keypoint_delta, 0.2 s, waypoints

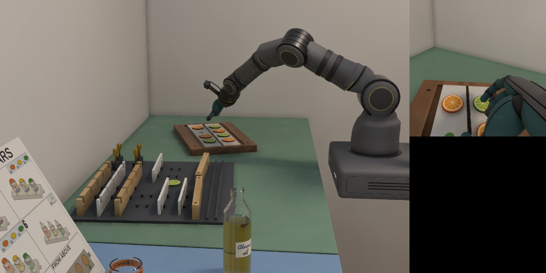R 15 457 1990, -54 83 15, 27 0 96, 35, tips 13 7 93, 12 72 94, 5 37 62. Base. Camera 1370, 0 25 97, 100 1 0

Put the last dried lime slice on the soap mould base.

R479497413513500451478499464t501499500i500501500m500500500 B500499500
